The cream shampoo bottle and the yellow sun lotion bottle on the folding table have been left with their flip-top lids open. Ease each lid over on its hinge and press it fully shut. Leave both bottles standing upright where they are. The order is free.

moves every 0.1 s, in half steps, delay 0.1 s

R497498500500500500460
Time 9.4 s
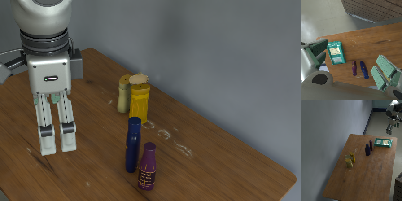C537 R469600365500600501467499594112

R503502517501496501460
R513508544504490501460
R523514571506484503500
R530518589507480501460
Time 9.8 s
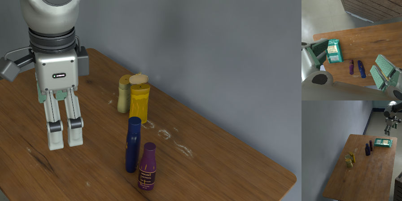C537 R472602373498600502461497592092

R533520597509480503460
R533520600509480503474
R533520600509480503500
R535520602509480503500
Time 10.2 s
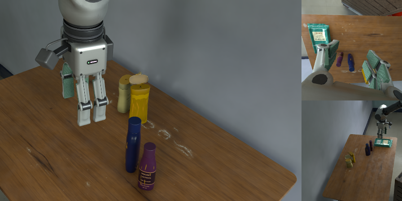C537 R479607394495600507448492585060

R536520600509480503500
R536518600509480503500
R535518602509480503500
R536518600510482501500
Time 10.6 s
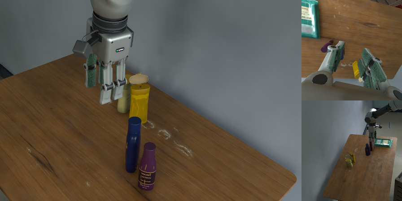C537 R486611413491599510438487577046

R535520599511482503500
R535518599510480504500
R536520600509480503500
R535520602509480503500
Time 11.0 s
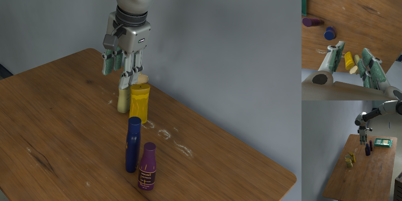C537 R494616437486598514427480565046

R535520599509480503500
R535522599510480501500
R535524599510480501500
R533524597509482503500
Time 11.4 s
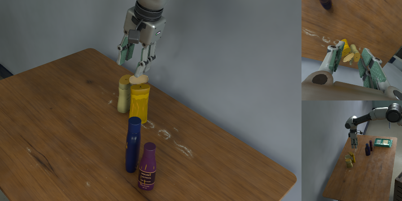C537 R501621459482597517418476552046

R532528599509482503500
R530532597510480504500
R523534582510480504500
R513534558509482503500
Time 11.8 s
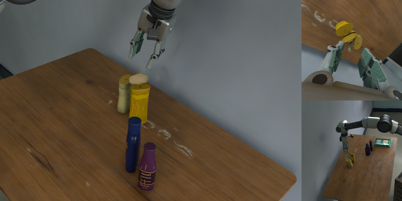C537 R507627477477596519413471540046

R504522533507488501500
R500508511
hold
hold
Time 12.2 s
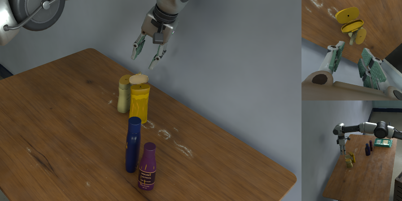C537 R508631483475595520411469533046

hold
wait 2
R499494496
hold
hold
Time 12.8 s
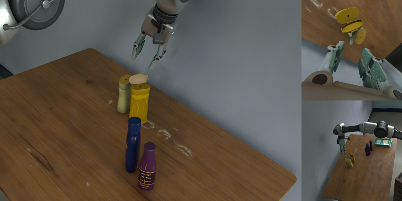C537 R508631483475595520411469533046

hold
R500520500501500504489
R499544501503500508481
R490556504506500511500
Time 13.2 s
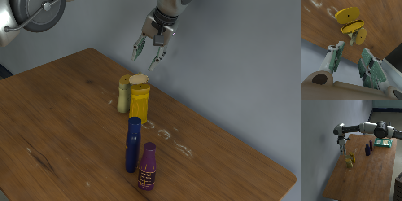C537 R508636483472594521412466533045

R482548504506500511500
R484530502503500508500
R493512499501500504500
hold
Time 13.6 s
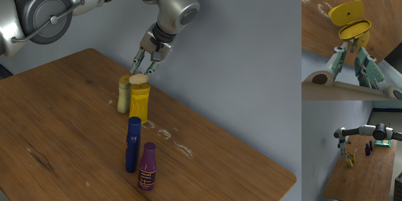C537 R505644484466591523414460532027

hold
R499496499500500500473
hold
hold
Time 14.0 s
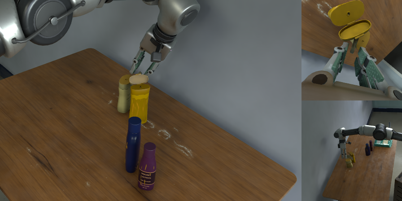C537 R505644484466591523414460532027

hold
hold
hold
R499496499500502497500
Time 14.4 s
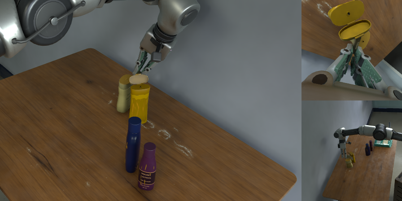C537 R505644484466591523414460532007

R494496500496500487500
R487496501491500475500
R484494504487500465500
R486494503484498462500
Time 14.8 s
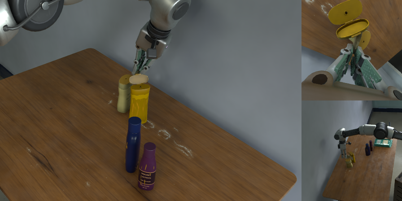C537 R504643485481596519409475534007

R487494504484498462500
R486496503484500462500
R486498503486500460500
R486498503486500460500
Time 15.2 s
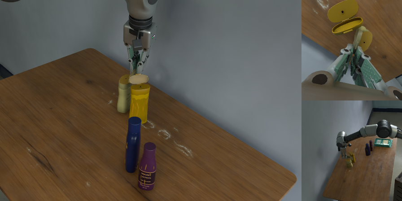C537 R502643485508599508406504535007

R487500504486500460500
R487500504484500462500
R484502504484498462500
R484504504487498465510
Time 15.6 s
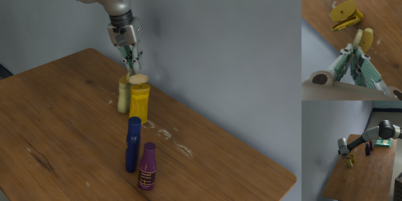C537 R500643486536593497412535533007

R490502501493500479500
hold
hold
hold
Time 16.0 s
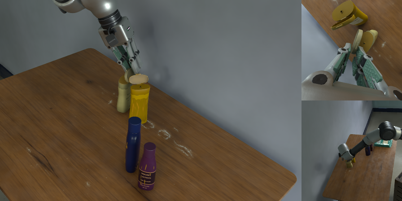C537 R499644487544589494416544531017

hold
R496490499500500500510
R486462503501500507500
R477438509501500513500
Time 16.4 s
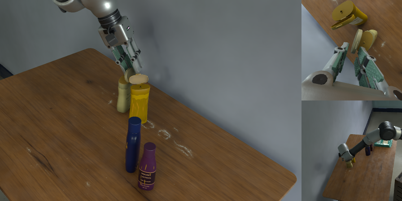C537 R498643487544590494416543531027

R482448504501502510500
R492478500
hold
hold
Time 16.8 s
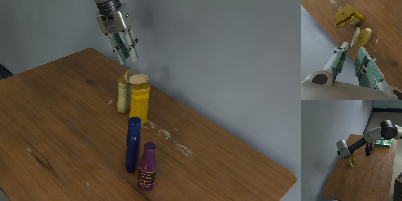C537 R495635488539592495413538532027

R501498487503500514473
R504498479504502530500
R507498473506504537500
R504502473506502537500
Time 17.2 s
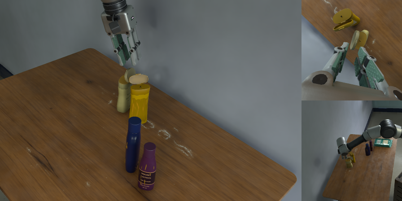C537 R496635486526597496409525534022

R504504473506502537500
R501506476506502534500
R494512486503502523500
R487514499
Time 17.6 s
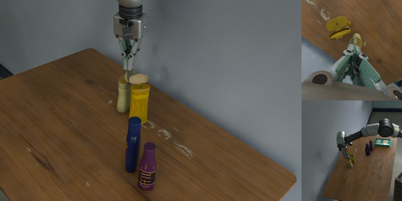C537 R496638481500600500406500535000

R480516506
R477516506
R482514504
R490514501
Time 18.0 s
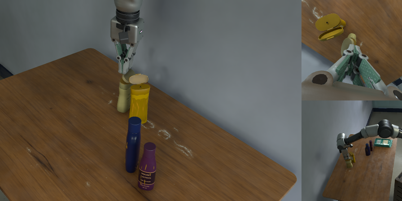C537 R493641482500600500406500535000

R496516499
R497518497
R500520497
R500524497
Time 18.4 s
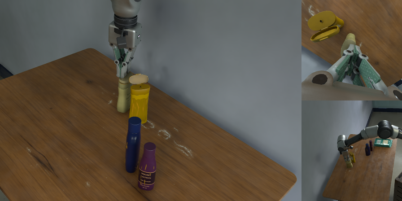C537 R492645483500600500406500535000

R500522497
hold
hold
R500498497
R500478497500502500500
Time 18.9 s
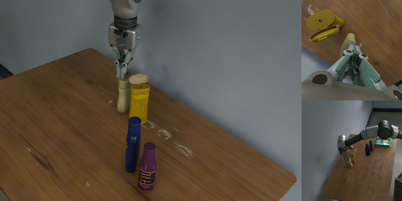C537 R492645483500600500406500535000

R500466497496512496500
R501462496493522493500
R503466497490528490500
R504466496490530490500
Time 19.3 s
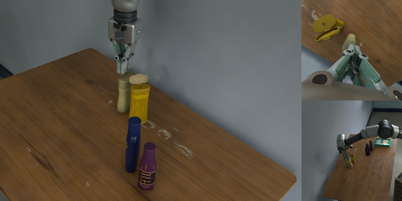C537 R492640482503600496411504545000

R506468494489532489500
R510468493489532489540
R511470491489532489540
R513470490489532489540
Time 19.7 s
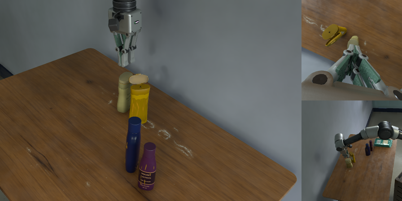C537 R494634482508599488423514562000

R513472490487532490540
R514474489489532492536
R517478486490532490500
R518486482489532489500
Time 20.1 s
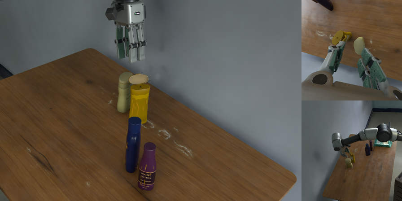C537 R497629480511597477441525577046

R517498480487532490500
R514508480487532490500
R510512482490530490500
R503510486491526492500
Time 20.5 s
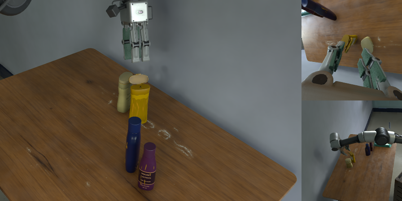C537 R501629477511593465466537586046

R500504492494516494500
hold
hold
R501516487500500500479
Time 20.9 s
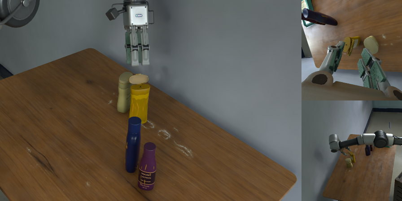C537 R501630475511591461475540588046

R504534479
R506540475
R503532477500500500500
R501520484
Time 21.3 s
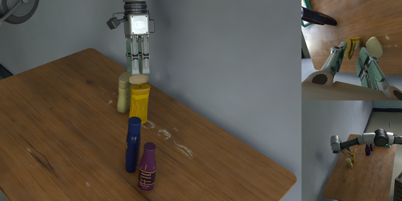C537 R503637472511591461476541588025

R500508492
hold
hold
R499496499
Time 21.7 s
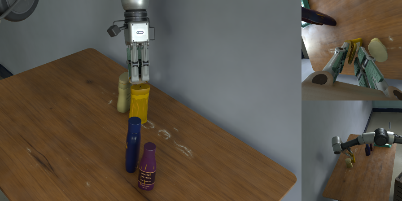C537 R503640470511591460476541588025

R499496499500500500475
hold
hold
hold
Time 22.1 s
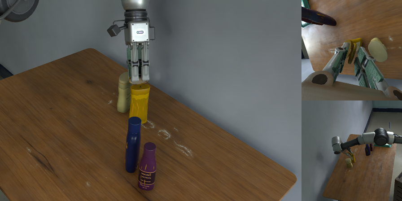C537 R503640471510591460476541588024

hold
hold
hold
hold
R500498494507500501500
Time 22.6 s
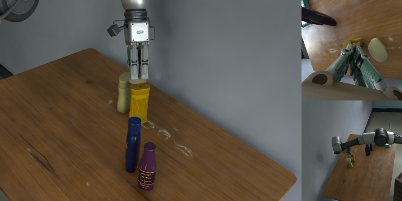C537 R503640471510591460476541588006

R501498490521500504500
R503498486533500507500
R501498484538500510500
R500498486540500511500
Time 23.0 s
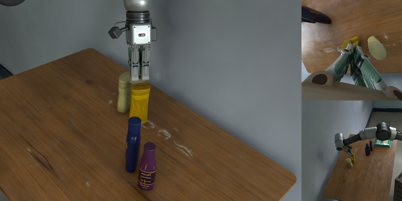C537 R503639469507597476474525593006

R500500486538500513500
R501500487538500513500
R500502486538500513500
R501502484540500511500
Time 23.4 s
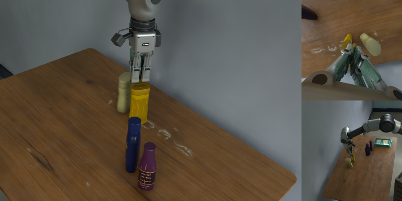C537 R504639467499600508473492596005

R501504484540500511500
R501506487538500513500
R501508487538500513500
R500508489530500510511
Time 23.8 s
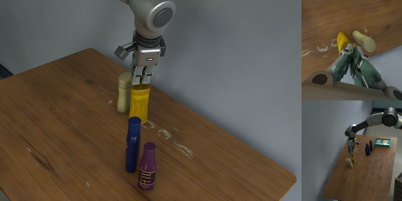C537 R505639465491593537475462589005

hold
hold
R497506500499500501500
hold
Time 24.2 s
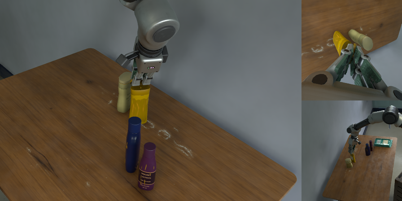C537 R505640464489590543476456587016

hold
R500480494494500500510
R501452484489500497500
R503446483487500496500
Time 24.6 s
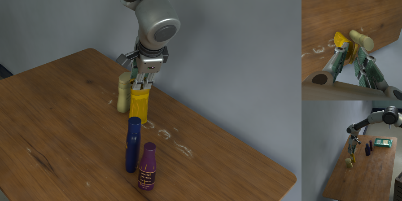C537 R505636462489591539476460588027

R501468490
hold
hold
hold
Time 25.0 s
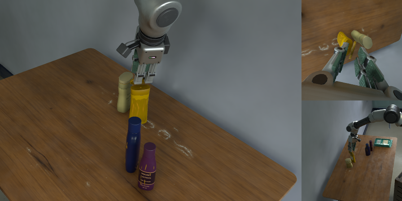C537 R505633461490593536476463590027

hold
hold
hold
R497496500
hold
